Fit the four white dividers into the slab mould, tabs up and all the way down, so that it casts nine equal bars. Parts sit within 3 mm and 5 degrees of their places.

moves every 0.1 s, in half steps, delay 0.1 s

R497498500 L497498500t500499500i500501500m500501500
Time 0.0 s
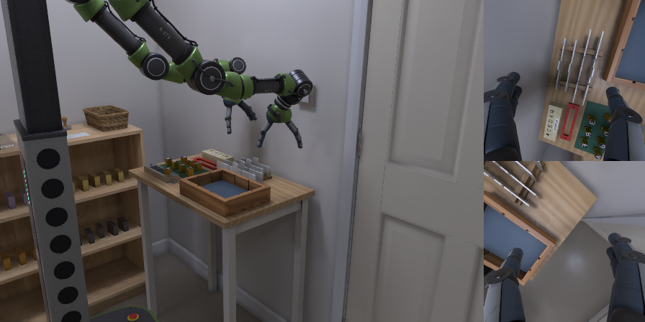C518 R537603625506599515599495488126t500425646i512574647m488574647e473536576 L501599690532595500433523429126t500575645i512426647m488426647e416537667

L493506508504494499500t500491500i500509500m500509500
L489516518510486500500t500488500i500512500m500512500
L478530534519472498500t500489500i500511500m500511500
L468540551526458498500t500489500i500511500m500511500
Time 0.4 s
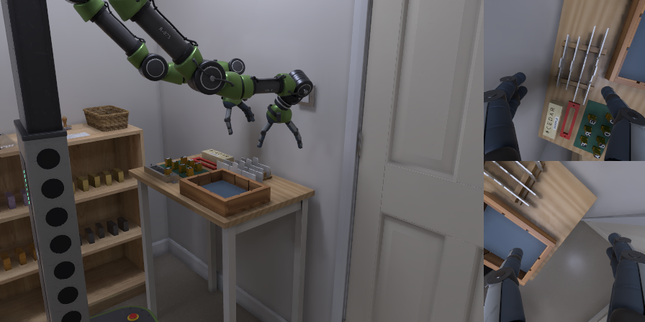C518 R537603625506599515599496488126t500425646i512574647m488574647e473536576 L500602693532595507439526425109t500564646i512438647m488438647e413539666

L459544563532450496500t500489500i500511500m500511500
L453540567534446495500t500489500i500511500m500511500
L447534567532444493500t500489500i500511500m500511500
L446526565531444492500t500489500i500511500m500511500
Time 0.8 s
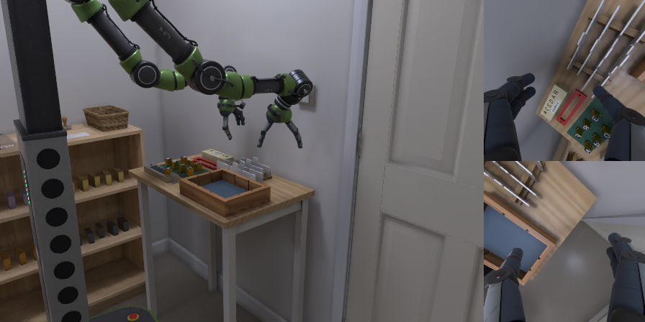C518 R537603625506599515599496488126t500425646i512574647m488574647e473536576 L492609705527590535465543417083t500551646i512450647m488450647e405546663

L442518563530444490500t500489500i500511500m500511500
L440510560529444488500t500489500i500511500m500511500
L436504558526444485500t500489500i500512500m500512500
L433498555524444485500t500488500i500512500m500512500
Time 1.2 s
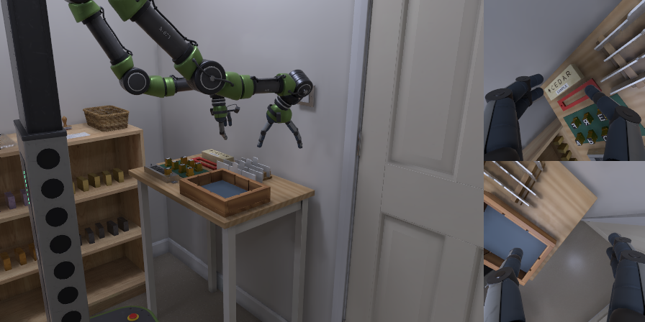C518 R537603625506599515599496488126t500425646i512574647m488574647e473536576 L481612717516580558498559419057t500538646i512464647m488464647e395551660

L433494550522444483500t500488500i500512500m500512500
L433488547522444483500t500487500i500513500m500513500
L431484544521444482500t500487500i500513500m500513500
L429480543520444480500t500497499i500502499m500502499
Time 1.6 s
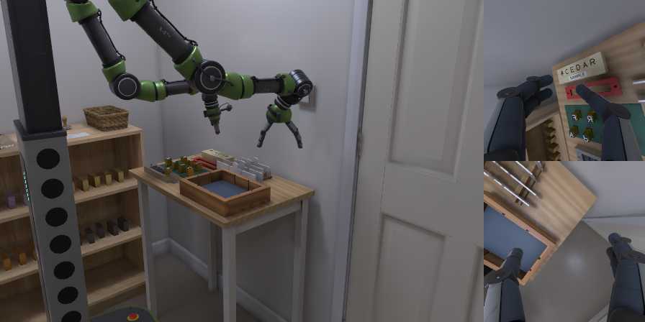C518 R537603625506599515599496488126t500425646i512574647m488574647e473536576 L469610726501570571531567433027t500522646i512478647m488478647e387555657

L429478538518446477500t500490497i500508498m500508498
L432474536516446475500t500496500i500505500m500505500
L431472531515446474500t500491497i500507498m500507498
L433468530515446474500t500484494i500513496m500513496
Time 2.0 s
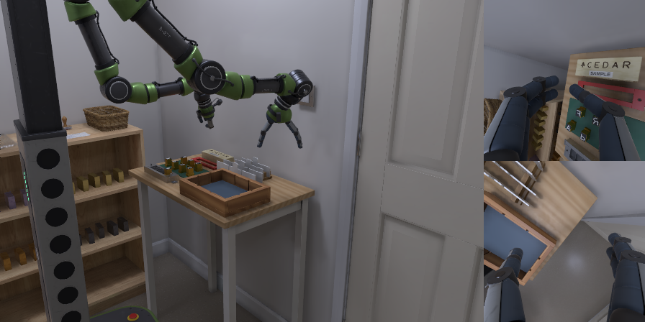C518 R537603625506599515599496488126t500425646i512574647m488574647e473536576 L457606733486564575560566455013t500515645i512485646m488485646e379558654

L433468527514446472500t500498499i500502499m500502499
L435466526511446472500t500495498i500505499m500505499
L435466523510446470500t500509504i500494503m500494503
L437464522509448468500
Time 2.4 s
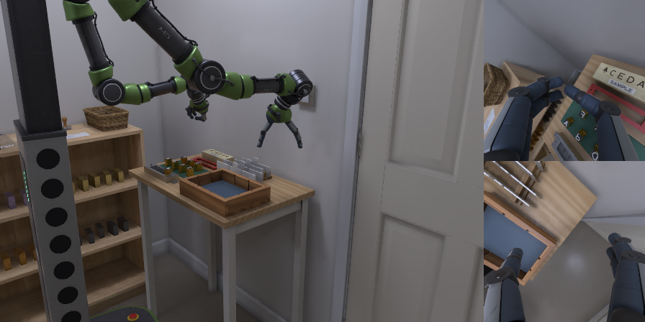C518 R537603625506599515599496488126t500425646i512574647m488574647e473536576 L445600738472562573581556484002t500509642i512490645m488490645e374559652

L440462520509448468500
L442462519509448468500
L444460519508448467500
L445460516507448465500
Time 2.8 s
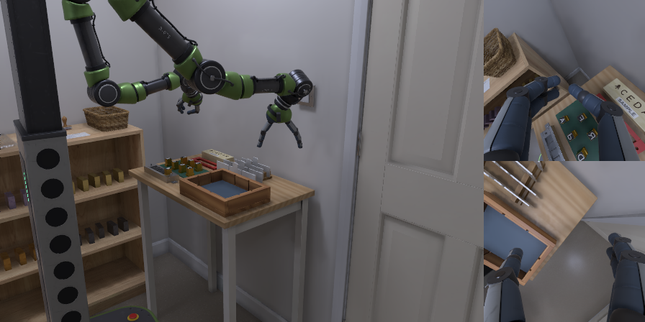C518 R537603625506599515599496488126t500425646i512574647m488574647e473536576 L434594741462566565591538514013t500515645i512485647m488485647e370560650

L449458515507450465500
L451458514507450465500
L452458516505450464500
L454458515505450464500
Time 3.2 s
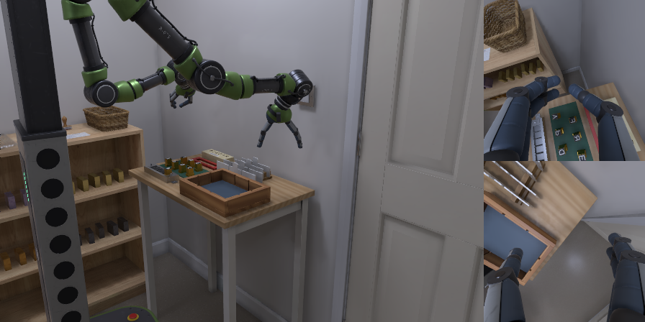C518 R537603625506599515599496488126t500425646i512574647m488574647e473536576 L425586744459573555588517544013t500515645i512485647m488485647e368560650

L460462513503456468500
L469468508504464475500
L479478506502476483500
hold
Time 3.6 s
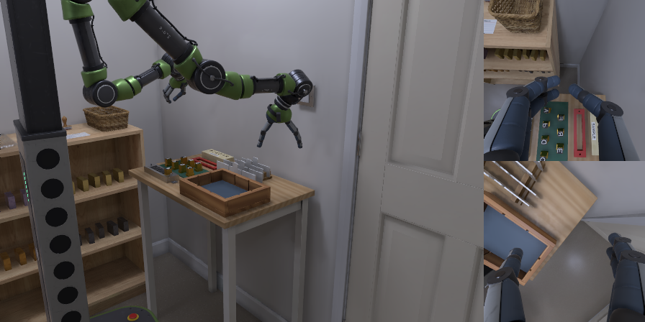C518 R537603625506599515599496488126t500425646i512574647m488574647e473536576 L419581745460579547577501564013t500515645i512485647m488485647e367560650

hold
L497498500
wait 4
L496498498
hold
hold
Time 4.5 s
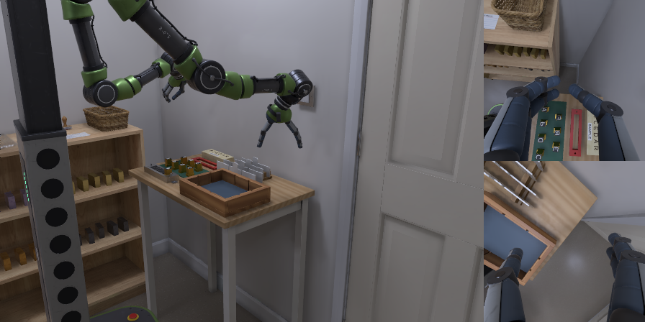C518 R537603625506599515599496488126t500425646i512574647m488574647e473536576 L419580746460579547576500565013t500515645i512485647m488485647e367560650

hold
hold
B501496500
B502489500
B503481500
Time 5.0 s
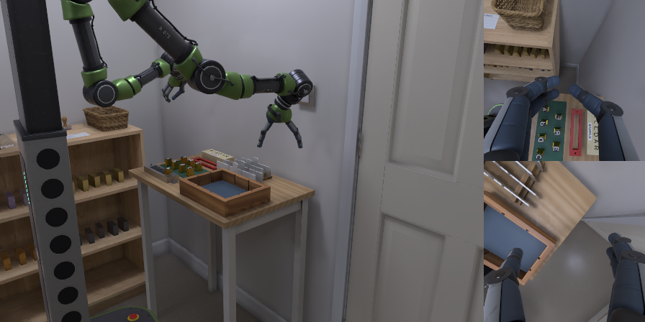C518 R537603624507599515599495488126t500425646i512574647m488574647e475536574 L419581745460579547576500565013t500515645i512485647m488485647e369560649

B505474500
L504494489 B506466500
B507460500
B508454499
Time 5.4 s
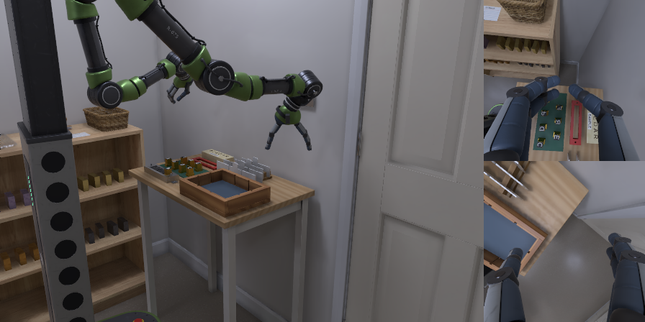C518 R547603613506599515599495488126t500425646i512574647m488574647e484536564 L429580734460579547576500565013t500515645i512485647m488485647e378560638

R498498497 B510449499
B511444500
B511440500
B511437499
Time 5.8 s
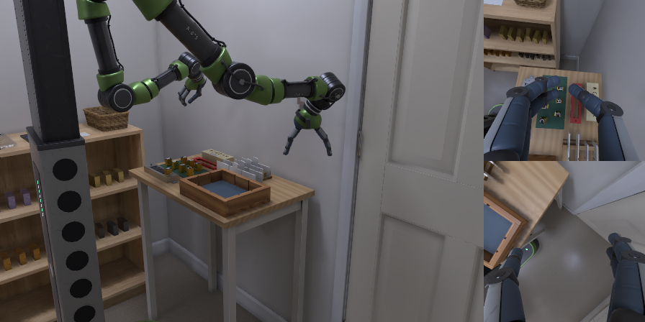C518 R563603596506599515599495488126t500425646i512574647m488574647e500536546 L445581716460579547576500565013t500515645i512485647m488485647e394560621

B512434499
B513432500
B513430500
B512430499
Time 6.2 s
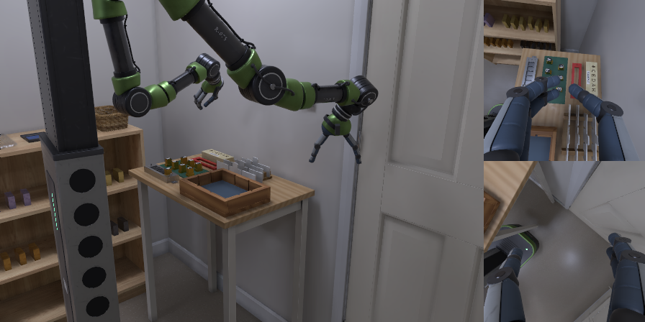C518 R583603573506599515599496488126t500425646i512574647m488574647e520536524 L466580694460579547576500565013t500515645i512485647m488485647e414560599

B512431499
B512433500
B512435500
B512437500
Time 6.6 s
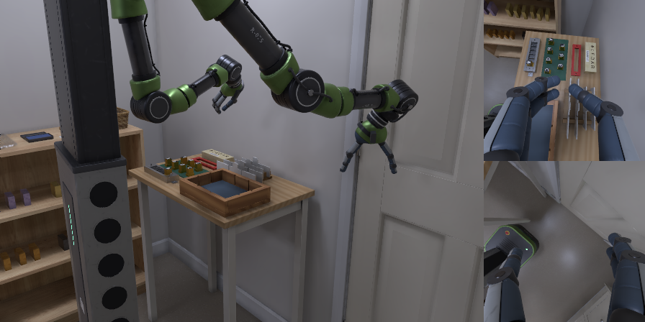C518 R603603551506599515599496488126t500425646i512574647m488574647e540536502 L486580672460579547576500564013t500515645i512485647m488485647e434560577

B511441499
B510446499
B509451500
B508457500
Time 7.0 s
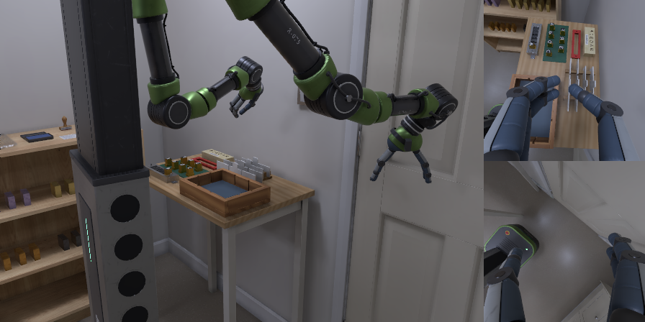C518 R620603532506599516599496487126t500425646i512574647m488574647e556536484 L503580654460579547577500564013t500515645i512485647m488485647e450560559

B507463500
B505470500
B504477500
B503484500
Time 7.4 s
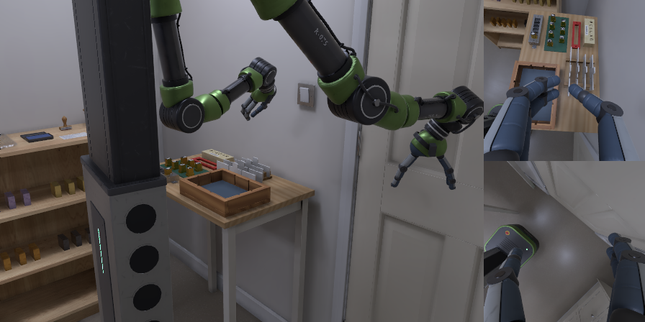C518 R629603522506599516599496487126t500425646i512574647m488574647e565536474 L512580643460579547577500564013t500515645i512485647m488485647e459560549

B502491500
hold
hold
hold
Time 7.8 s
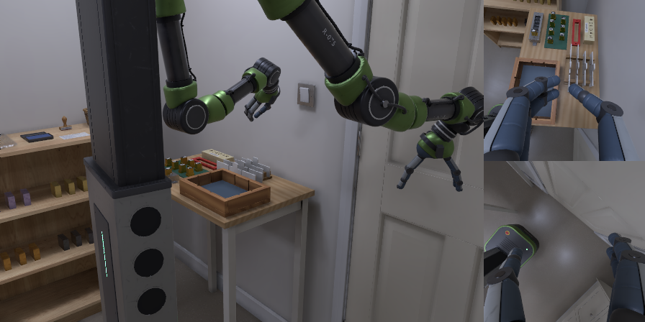C518 R630603521506599515599496487126t500425646i512574647m488574647e566536472 L513580642460579547577500564013t500515645i512485647m488485647e461560547

hold
hold
hold
hold
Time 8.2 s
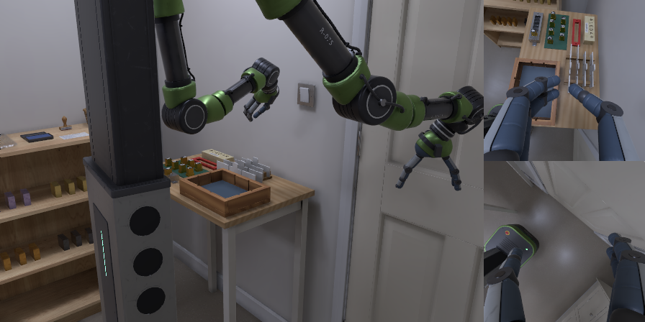C518 R630603521506599515599496487126t500425646i512574647m488574647e566536472 L513580642460579547577500564013t500515645i512485647m488485647e461560547

R499506498e504504502 L499506498e502508503
R497520500e504518502 L497522500e502522503
R497538500e504534502 L497540500e501538502
R497554500e504542502 L497554500e501548502
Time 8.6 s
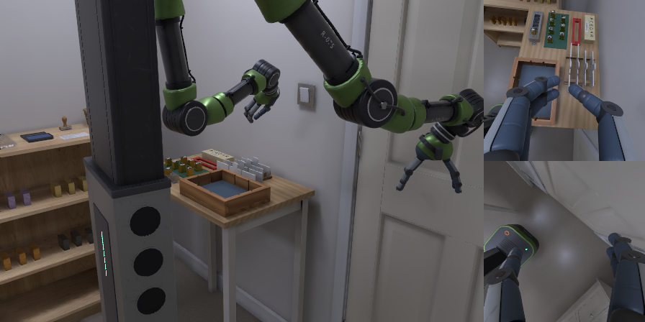C518 R630606521506599515599495487126t500425646i512574647m488574647e567539472 L513584642460579547577500564013t500515645i512485647m488485647e461563547

R497558500e504546502 L499558498e500550500
R498558497e504546502 L499558498e500550500
R498550497e504546502 L499550498e501550502
R498548497e504546502 L496548498e502550503
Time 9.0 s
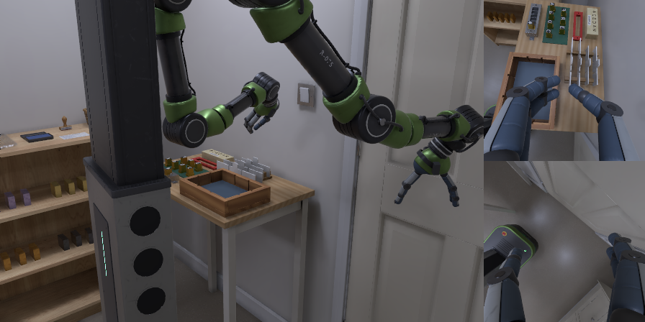C518 R630617521506599515599496488126t500425646i512574647m488574647e567548472 L513594642460579547577500564013t500515645i512485647m488485647e461572547

R497546500e504546502 L496546498e502550503
R497548500e504546502 L497550500e502550503
R497546500e504546502 L499548498e502550503
R499538498e501548502 L499540498e505550504
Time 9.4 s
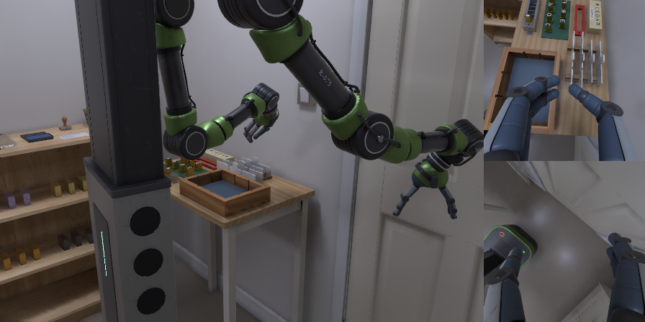C518 R630626521506599515599496488126t500425646i512574647m488574647e567557472 L513603642460579547577500564013t500515645i512485647m488485647e460581547

R499522498e501536502 L499522498e506538505
hold
hold
hold
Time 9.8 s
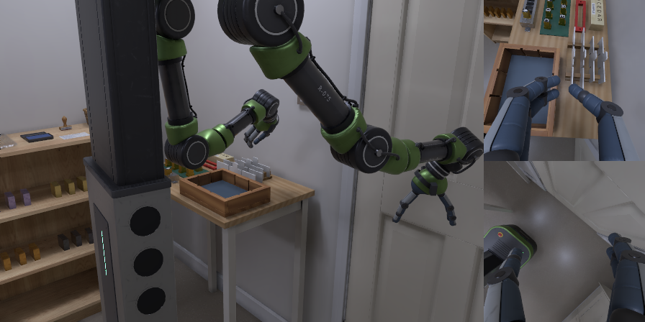C518 R630629521506599515599496487126t500425646i512574647m488574647e567562472 L513606642460579547577500564013t500515645i512485647m488485647e461586547

hold
hold
L492516523499500498500
L485534551
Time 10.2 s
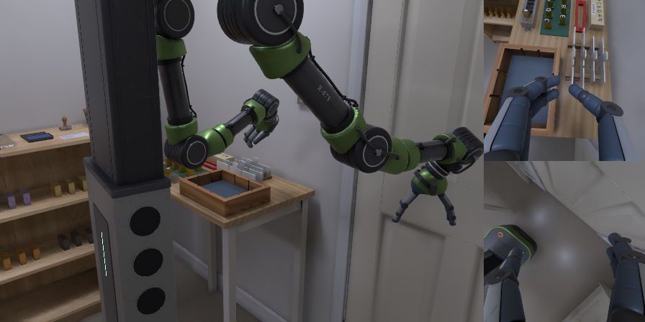C518 R630629521506599515599496487126t500425646i512574647m488574647e567562472 L513607643460579547577500564013t500515645i512485647m488485647e461586548

L477552582495498496500
L472562600495498496500
L471568612494500495500
L471570612494500495500
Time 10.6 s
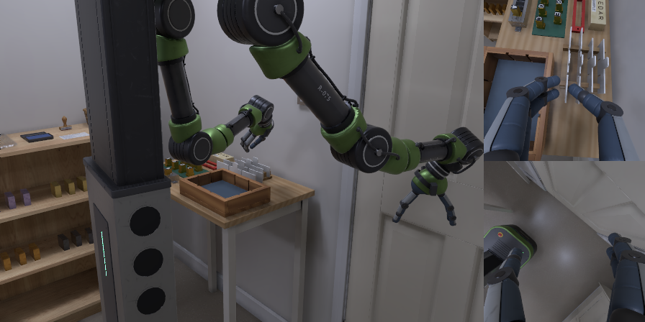C518 R630629521506599515599496487126t500425646i512574647m488574647e567562472 L508617659461581544576501565013t500515645i512485647m488485647e464585555

L472566606
L473560595496500495500
L479546573498500497500
L485530551498500497500
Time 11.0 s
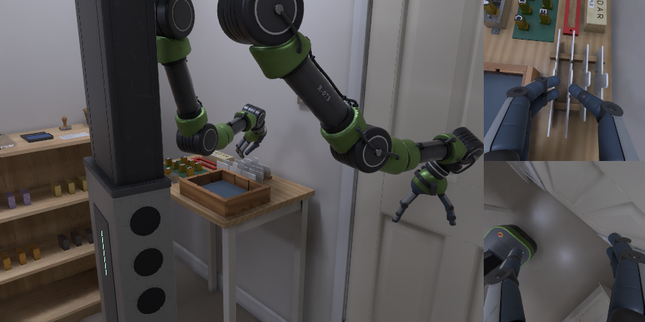C518 R630629521506599515599495487126t500425646i512574647m488574647e567562472 L504629677463583541576502565013t500515645i512485647m488485647e468581567

L492516526
hold
hold
hold
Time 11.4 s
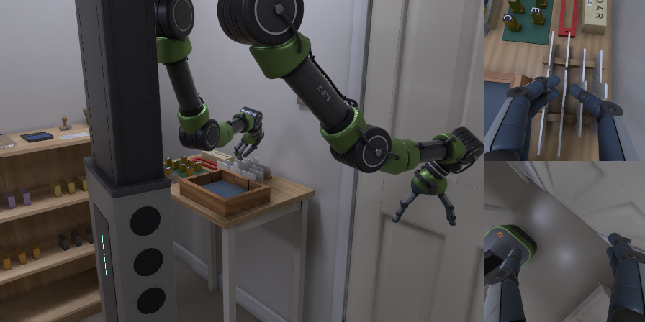C518 R630629521506599515599496487126t500425646i512574647m488574647e566562472 L503631680464584540576501565013t500515645i512485647m488485647e468580570

L499516498
L499532498
L498544497
L498540497
L498526497
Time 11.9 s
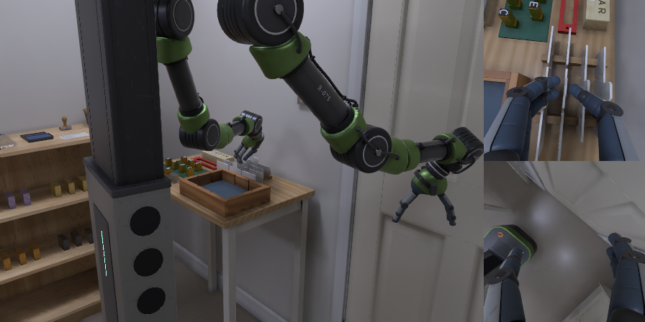C518 R630629521506599515599496488126t500425646i512574647m488574647e567562472 L503637680463584540576501565013t500515645i512485647m488485647e469580570

L499510498
hold
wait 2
Lt500496500i500505500m500504500
L499500498
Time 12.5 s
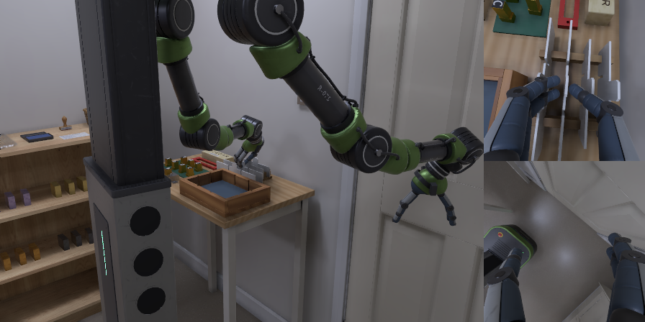C518 R630629521506599515599496487126t500425646i512574647m488574647e567562472 L503639680463584540576501565012t500515645i512485647m488486646e469580571

Lt500496500i500505500m500505500
Lt500496500i500505500m500505500
Lt500496500i500505500m500505500
Lt500498500i500505500m500505500
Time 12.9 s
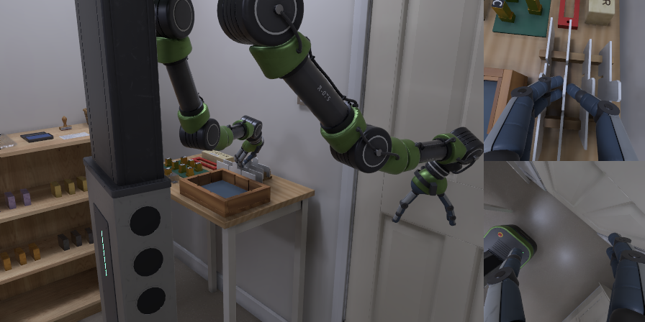C518 R630629521506599515599496488126t500425646i512574647m488574647e567562472 L503639680463584540576501565002t500510645i512491647m488491647e469580571

Lt500496498i500504498m500503498
Lt500488494i500509495m500508495
Lt500481489i500514492m500513492
Lt500481489i500515492m500514493
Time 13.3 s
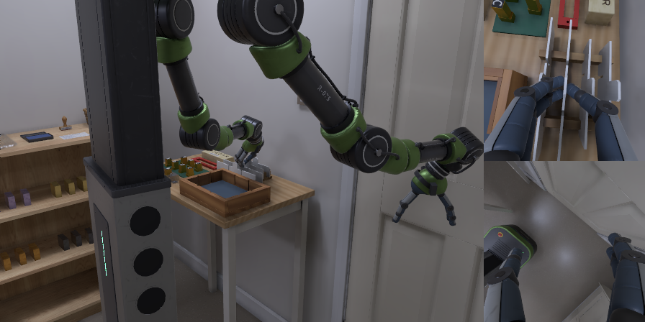C518 R630629521506599515599496488126t500425646i512574647m488574647e567562472 L503640680464584540576501565000t500509645i512493646m488493646e469580571

hold
Lt500482491
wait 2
L499496498
hold
L499484498
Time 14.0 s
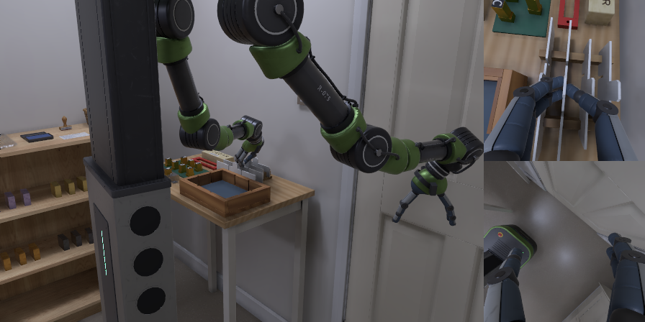C518 R630629521506599515599496488126t500425646i512574647m488574647e567562472 L503639680464584540576501565000t500508644i512493646m488493646e469580571

L498464497
L498436497
L499408496
L492402473498500501500
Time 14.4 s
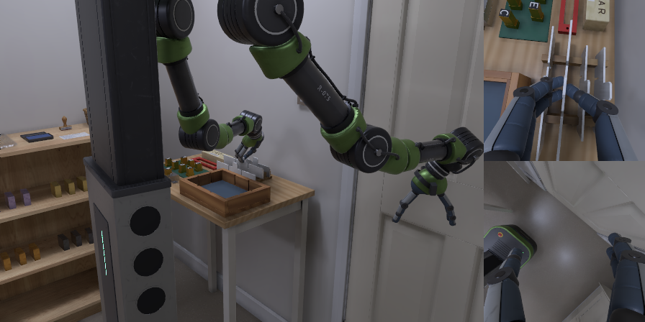C518 R630629521506599515599496488126t500425646i512574647m488574647e567562472 L503630680464584541576501565000t500508644i512493646m488493646e468580570

L483418433
L474448395497498502500
L469474371495496504500
L467492362495496504500
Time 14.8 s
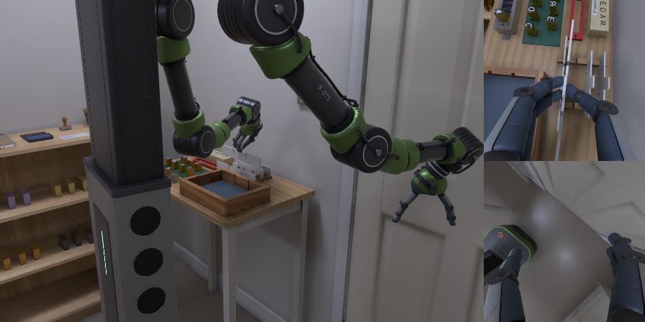C518 R630629521506599515599496488126t500425646i512574647m488574647e567562472 L499619665463584539575503566000t500508644i512493646m488493646e463584558

L465500359495496504500
L466504363495496504500
L467504372495496504500
L473504390495496504500
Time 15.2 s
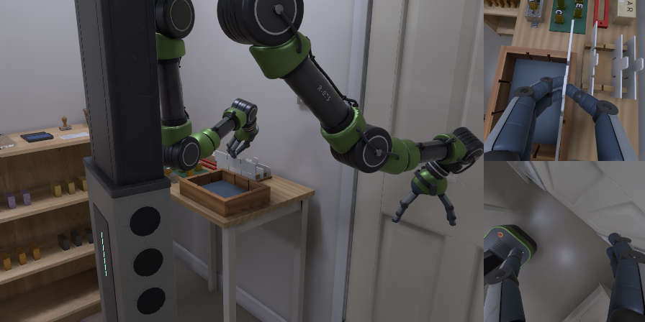C518 R630629521506599515599496487126t500425646i512574647m488574647e567562472 L494619641461584536574506567000t500508644i512493646m488493646e453587540

L478502417495496504500
L486500448
hold
hold
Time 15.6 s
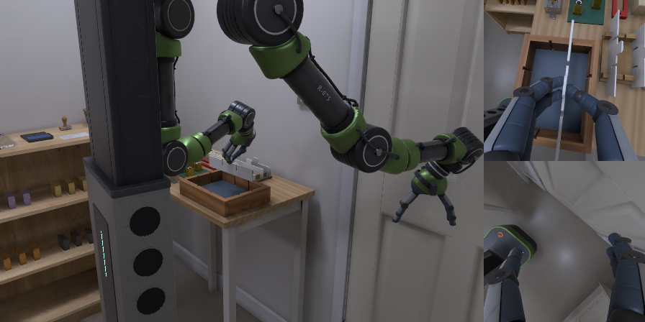C518 R630629521506599515599496487126t500425646i512574647m488574647e567562472 L491619629459585534573508568000t500508644i512493646m488493646e447587533

L499500498
hold
hold
L498514501499502498500
L501528504
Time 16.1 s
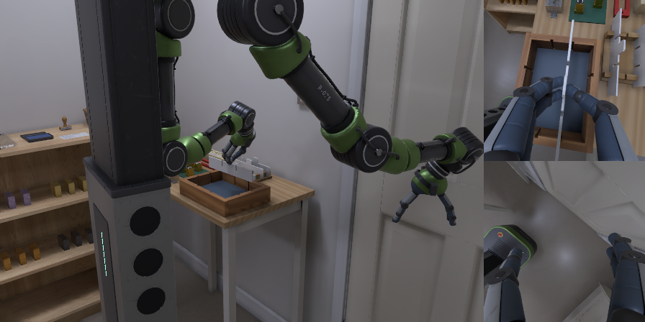C518 R630629521506599515599496488126t500425646i512574647m488574647e567562472 L491620629459585534573508568000t500508644i512493646m488493646e447587533

L501534504
L501530502
L499524498499500498500
L497520500
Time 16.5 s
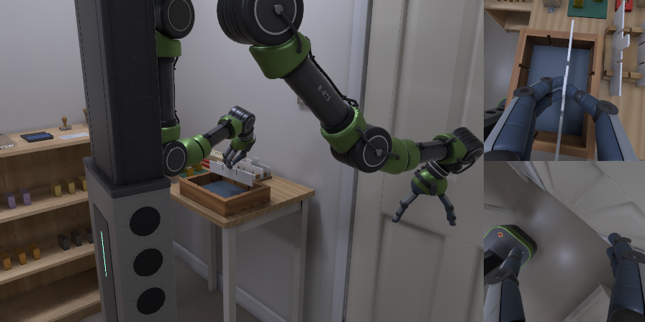C518 R630629521506599515599496487126t500425646i512574647m488574647e567562472 L491625630459585533573509568000t500508644i512493646m488493646e447587533

L494516502
L494512502
L496510501501502502500
L499510498504502502500
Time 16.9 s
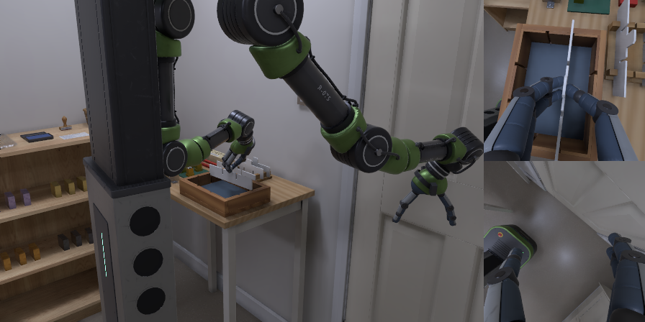C518 R630629521506599515599496487126t500425646i512574647m488574647e567562472 L491628631460585533573509567000t500508644i512493646m488493646e447587533

L500516497505500504500
L501520494505500504500
L502530496
L500538497
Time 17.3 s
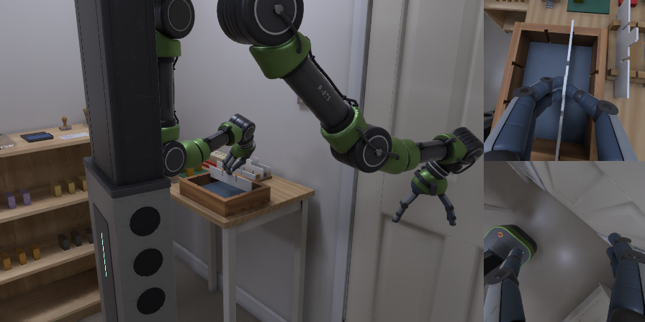C518 R630629521506599515599496487126t500425646i512574647m488574647e567562472 L491631630458584535573508567000t500508644i512493646m488493646e446587532

L499540498
L499534498
L499520498
hold
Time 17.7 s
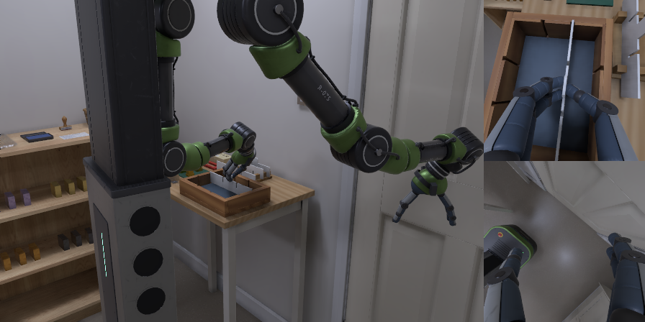C518 R630629521506599515599496487126t500425646i512574647m488574647e567562472 L491638630458583536573508567000t500508644i512493646m488493646e446587532

hold
Lt500487493i500512494m500511495
L499500498t500496498i500504498m500504498
L499498498t500501500i500499500m500499500
L499490498t500502500i500498500m500498500
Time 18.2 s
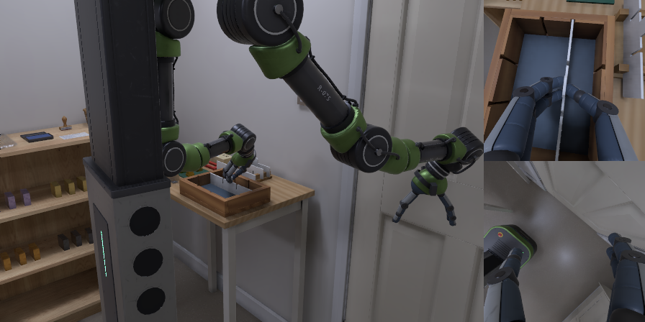C518 R630629521506599515599496488126t500425646i512574647m488574647e567562472 L491638630458583536573508567000t500509644i512492646m488493646e446587532

L497468500t500503500i500497500m500497500
L498444504t500503500i500497500m500497500
L500436527
L504444559i500496500m500497500
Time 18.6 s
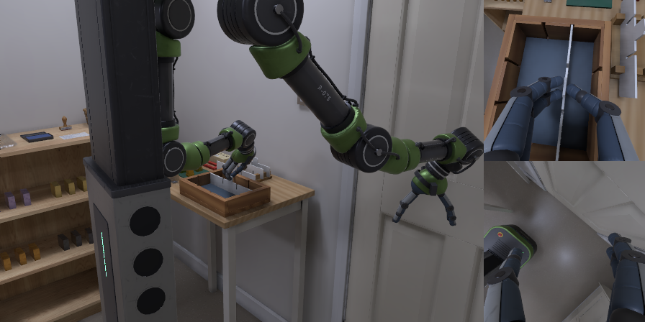C518 R630629521506599515599496487126t500425646i512574647m488574647e567562472 L491632631458583536574508567006t500512644i512489646m488489646e447587533

L510470594503500500500t500502501m500497500
L513494618t500502501
L514508629506500501500t500502501m500498501
L512512630
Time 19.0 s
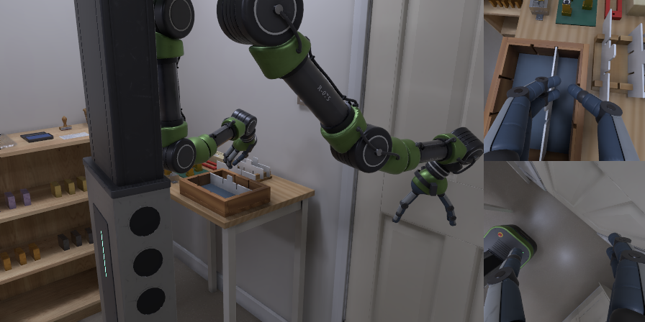C518 R630629521506599515599496487126t500425646i512574647m488574647e567562472 L493628648458583536573508567011t500514645i512486646m488486646e457587546

L511512622504500499500
L510510607504500499500t500501500
L509506583
L506504558
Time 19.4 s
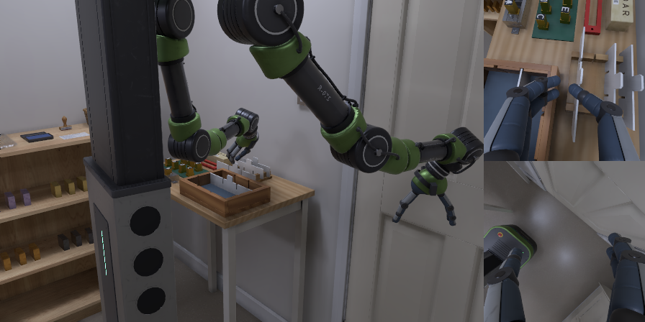C518 R630629521506599515599495487126t500425646i512574647m488574647e567562472 L495630669457582538573507568013t500516645i512486646m488485647e464583562

L503500530502502499500
hold
hold
hold
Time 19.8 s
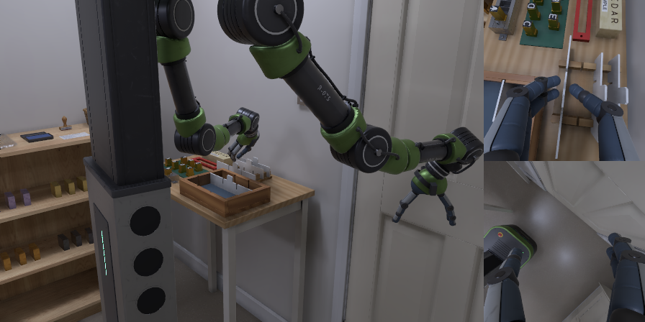C518 R630629521506599515599496488126t500425646i512574647m488574647e567562472 L496631675458582539574506567013t500516645i512486646m488485647e465582565

hold
L499500498
L499510498
L499528498
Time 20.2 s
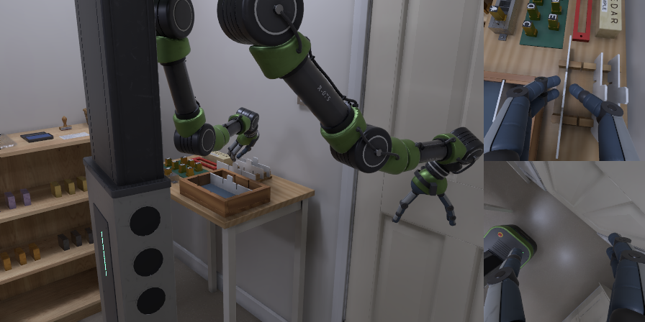C518 R630629521506599515599496487126t500425646i512574647m488574647e567562472 L496631675458582539574506567013t500516645i512486646m488485647e465582565

L499540498
L499544498
L499534498
L499520498
